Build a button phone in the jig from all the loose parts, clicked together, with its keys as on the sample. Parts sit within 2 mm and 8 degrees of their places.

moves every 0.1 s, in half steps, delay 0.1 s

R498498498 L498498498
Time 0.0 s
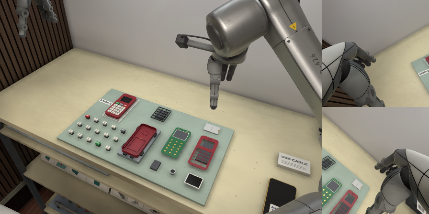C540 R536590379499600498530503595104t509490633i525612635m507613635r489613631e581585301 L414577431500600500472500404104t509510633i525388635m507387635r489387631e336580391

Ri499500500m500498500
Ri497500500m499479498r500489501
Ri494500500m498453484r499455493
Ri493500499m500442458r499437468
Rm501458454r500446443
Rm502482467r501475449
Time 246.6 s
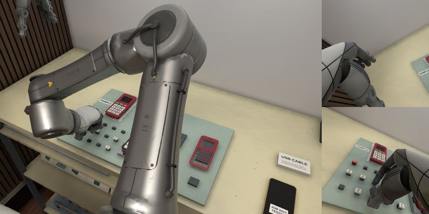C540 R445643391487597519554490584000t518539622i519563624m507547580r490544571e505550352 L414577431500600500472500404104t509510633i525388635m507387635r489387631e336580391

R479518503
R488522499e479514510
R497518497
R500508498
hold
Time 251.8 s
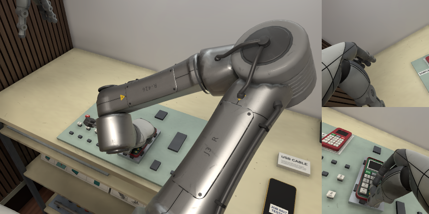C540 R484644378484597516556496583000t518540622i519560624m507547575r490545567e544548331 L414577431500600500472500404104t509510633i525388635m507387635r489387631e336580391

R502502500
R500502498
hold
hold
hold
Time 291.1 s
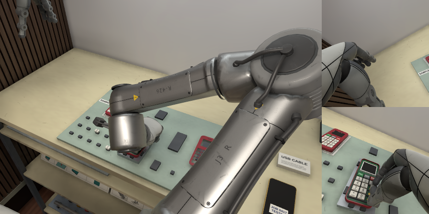C540 R489643379483597516554495584000t518540623i519560624m507547575r490544566e549548326 L414577431500600500472500404104t509510633i525388635m507387635r489387631e336580391

R500506502
R500506502
R500504502
R498502502
hold
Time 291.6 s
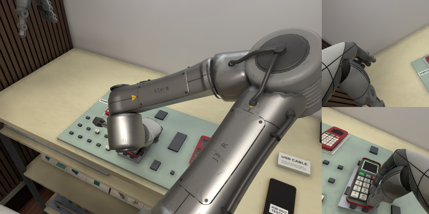C540 R489644380484597516555496584000t518540623i519560624m507547575r490544566e548549328 L414577431500600500472500404104t509510633i525388635m507387635r489387631e336580391

hold
hold
Rt500502499i500498499m500500499
R501498496t500501500i500499500m500500499
Rt500499500i500501500m500500501
Rm500500501
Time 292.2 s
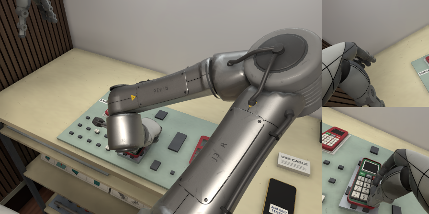C540 R489644380484597516555496584000t518540622i519560625m507548574r490544566e548549328 L414577431500600500472500404104t509510633i525388635m507387635r489387631e336580391

R500496498t500498500i500502500
R500492498t500499500m500500502r500500502
R500492498i500501500r500499503
R500494498t500501500i500500499m500500502r500499504
Rm500500502
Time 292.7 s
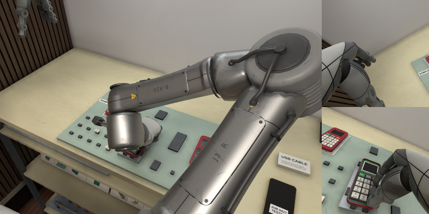C540 R489643380484597516555496583000t518539623i519562625m507547577r490544568e548549327 L414577431500600500472500404104t509510633i525388635m507387635r489387631e336580391

Rm500500502
Rm500500502r500500501
R498498500m500500502
R494494501
R485492505
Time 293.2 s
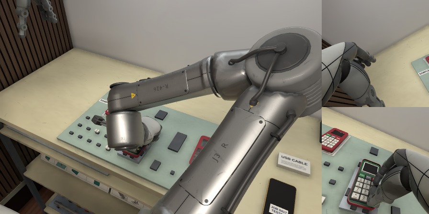C540 R488643380484597516555496583000t518540623i519562624m507547580r490543571e548549327 L414577431500600500472500404104t509510633i525388635m507387635r489387631e336580391

R473496510
R463500518502500500500t500499500e461498536
R455502525502500498500
R447502525
R441502526502498498500
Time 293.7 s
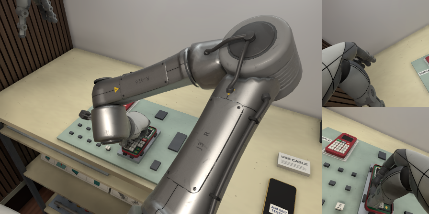C540 R479643385485597517555495583000t518539623i519562624m507547580r490543571e539547335 L414577431500600500472500404104t509510633i525388635m507387635r489387631e336579391

R438500529504498499500i500501500
R438498529504498499500
R440498527504500499500t500499500
R443500524504500499500e442506530
R448500521
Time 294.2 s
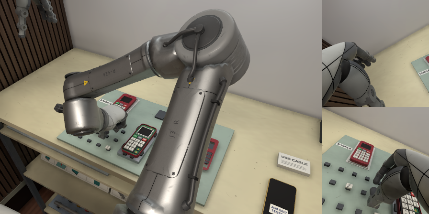C540 R462643393486597519554492584001t518538623i519563624m507547580r490543571e524550346 L414577431500600500472500404104t509510633i525388635m507387635r489387631e336579391

R455498516502498498500
R466504513
R480516508
R491520504
R498516502
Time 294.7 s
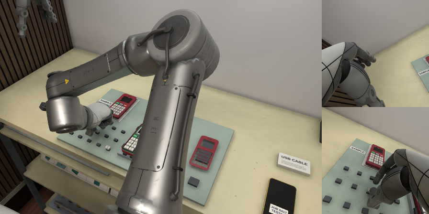C540 R452646398487597519553490584001t518538623i519563624m507547580r490543571e512552351 L414577431500600500472500404104t509510633i525388635m507387635r489387631e336580391

R500508498
R499504496
R499502496
hold
hold
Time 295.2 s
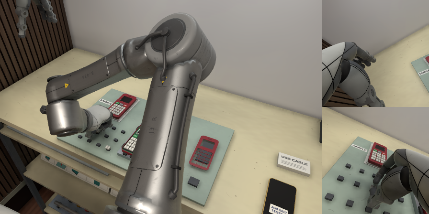C540 R452648398487597520553490584001t518538623i519563624m507547580r490543571e511554353 L414577431500600500472500404104t509510633i525388635m507387635r489387631e336580391

R503500497
hold
R503500497
Rt501502500i500498500
Rt501505500i500495500
Rt501505500
Rt501505500i500495500
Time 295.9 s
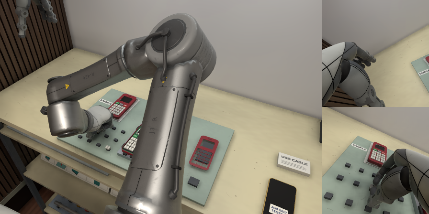C540 R452648398487597520553490584000t518540623i519561624m507547580r490543571e511554353 L414577431500600500472500404104t509510633i525388635m507387635r489387631e336580391

Rt500503499i500497498m500500499
Rt500503498i501496497m500500497r500500498
Rm500500496r500500497
Rr500500497
Ri500497499m500500497r500500497
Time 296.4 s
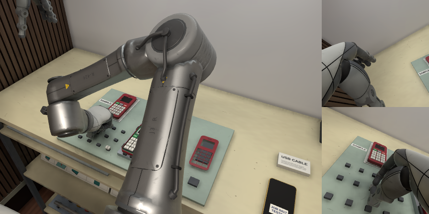C540 R452648398487597520553490584000t518540623i519560624m507547578r490543569e511554353 L414577431500600500472500404104t509510633i525388635m507387635r489387631e336580391

hold
hold
R502490498r499501499
R502480498
R510472494
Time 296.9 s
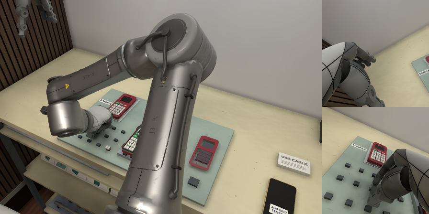C540 R452648398487597520553490584000t518541623i519560624m507547575r489544566e512554352 L414577431500600500472500404104t509510633i525388635m507387635r489387631e336580391

R517468488
R527476481
R532490478
R536498475500500502500
R544498471
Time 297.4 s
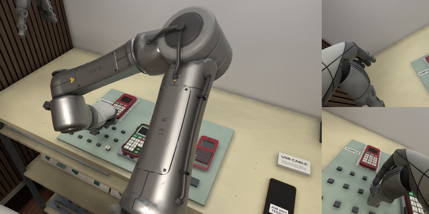C540 R457642395487597520553490584000t518541623i519560624m507547575r489544566e518549348 L414577431500600500472500404104t509510633i525388635m507387635r489387631e336580391

R550498468498500502500e545492473
R553498467
R554498463498500502500
R556500461498500502500
R555500467498500502500
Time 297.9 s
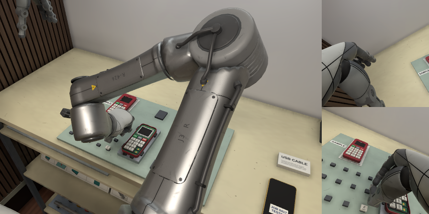C540 R470642386485597519553492584000t518541623i519560624m507547575r489544566e531547340 L414577431500600500472500404104t509510633i525388635m507387635r489387631e336580391

R552500471
R547500472498500502500e545498463
R543498473
R538498476
R533500481
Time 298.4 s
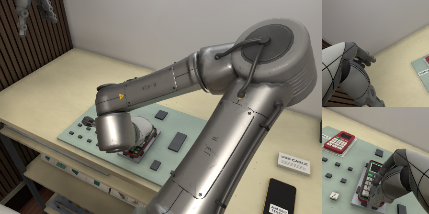C540 R484642379483597517553494585000t518541623i519560624m507547575r489544566e544547330 L414577431500600500472500404104t509510633i525388635m507387635r489387631e336580391

R519502488
hold
R498502498
hold
hold
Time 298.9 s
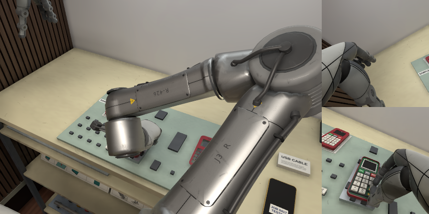C540 R488643376483597517553494585000t518541623i519560624m507547575r489544566e548548326 L414577431500600500472500404104t509510633i525388635m507387635r489387631e336580391

R500498498500500502500
hold
R500498498500500500500
hold
R500500498
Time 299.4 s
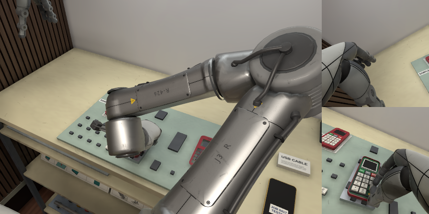C540 R488643376483597517553495585000t518541623i519560624m507547575r489544566e549548326 L414577431500600500472500404104t509510633i525388635m507387635r489387631e336580391

R500504498
R500506500
R498506500
R498504500
R500502500
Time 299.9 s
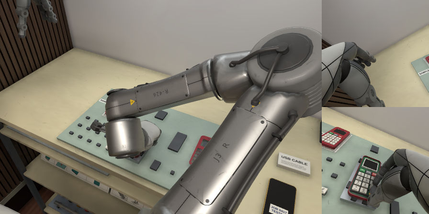C540 R488644376483597517553495585000t518541623i519560624m507547575r489544566e548549327 L414577431500600500472500404104t509510633i525388635m507387635r489387631e336580391

R500502500
hold
hold
hold
Rt500503499i501496498m500500499
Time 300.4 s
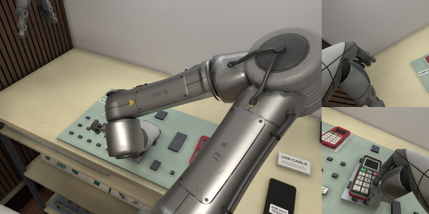C540 R488644377483597517553495585000t518541623i519560624m507547575r489544566e548549328 L414577431500600500472500404104t509510633i525388635m507387635r489387631e336580391

hold
hold
hold
hold
hold
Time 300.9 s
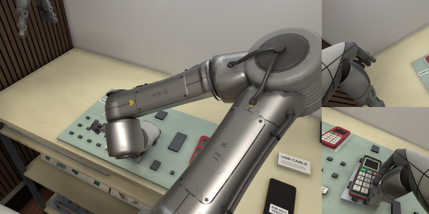C540 R488645377483597517553495585000t518541623i519560624m507547574r489544566e548549328 L414577431500600500472500404104t509510633i525388635m507387635r489387631e336580391

hold
hold
hold
hold
hold
